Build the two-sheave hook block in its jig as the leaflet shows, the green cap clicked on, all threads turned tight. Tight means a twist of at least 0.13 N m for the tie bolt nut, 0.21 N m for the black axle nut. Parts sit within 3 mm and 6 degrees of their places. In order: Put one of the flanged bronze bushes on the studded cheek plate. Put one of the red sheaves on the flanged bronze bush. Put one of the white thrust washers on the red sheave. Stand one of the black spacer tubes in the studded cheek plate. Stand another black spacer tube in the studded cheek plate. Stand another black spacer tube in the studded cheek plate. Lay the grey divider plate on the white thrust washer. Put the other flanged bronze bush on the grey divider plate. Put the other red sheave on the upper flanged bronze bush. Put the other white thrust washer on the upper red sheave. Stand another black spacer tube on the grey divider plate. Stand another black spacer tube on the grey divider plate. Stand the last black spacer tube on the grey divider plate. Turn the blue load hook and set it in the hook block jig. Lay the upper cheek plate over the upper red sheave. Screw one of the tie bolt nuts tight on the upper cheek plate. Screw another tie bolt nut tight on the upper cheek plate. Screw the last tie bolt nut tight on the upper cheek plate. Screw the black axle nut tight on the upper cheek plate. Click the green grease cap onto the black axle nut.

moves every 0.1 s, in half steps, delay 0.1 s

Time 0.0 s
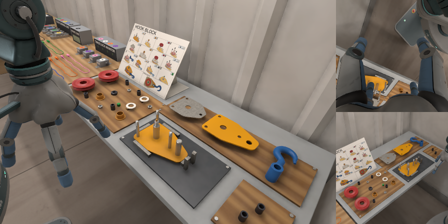C537 R444578323500600500454500589160t500407658i593500658m500593658r407500658e387522284

hold
R500494500
R500482500e500482500
R500466500e500464502
R500450500e500454498
R500442500e502454492
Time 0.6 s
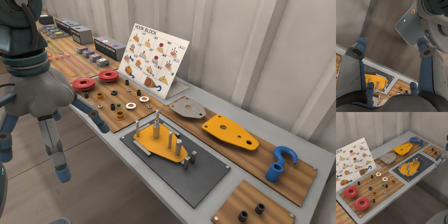C537 R444573323500600500454500589160t500407658i593500658m500593658r407500658e387518284

R500446500e500454496
R500450500e500454500
R500454500e500456502
R498464500e498456508
R500480500e498472508
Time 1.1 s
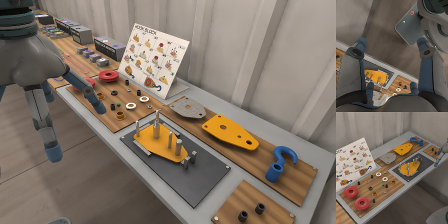C537 R444559323500600500454501589160t500407658i593500658m500593658r407500658e387505283

hold
R500502500
hold
hold
hold
B505500499
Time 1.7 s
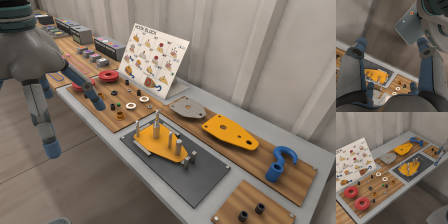C537 R444558323500600500454500589160t500407658i593500658m500593658r407500658e386502284

B516500498
B531500497
B543500495
B552500494
B558500493
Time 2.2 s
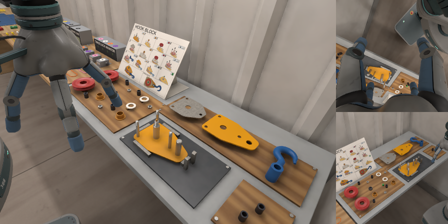C537 R455558328500600500454500589160t500407658i593500658m500593658r407500658e397502289

B559500493
B556499493
B549500494
B539500497
B525500499
